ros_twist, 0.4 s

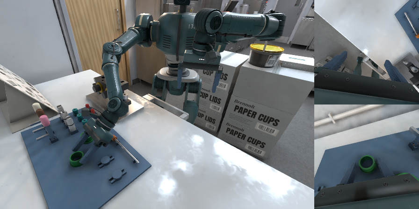R 740 -257 35, 68 -46 -58, -55 -83 1, 59. L 515 110 234, 0 0 -100, 0 -100 0, 110. Base. Camera 1039 77 498, -81 -17 -56, -21 98 2

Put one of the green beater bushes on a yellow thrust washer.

right_twist: {linear: {x: 0.015, y: -0.011, z: -0.011}, angular: {x: 0.00, y: 0.00, z: 0.00}}
right_gripper: {position: 0.059}
left_twist: {linear: {x: 0.000, y: 0.000, z: 0.000}, angular: {x: 0.00, y: 0.00, z: 0.00}}
left_gripper: {position: 0.110}
cmd_vel: {linear: {x: 0.000, y: 0.000}, angular: {z: 0.000}}
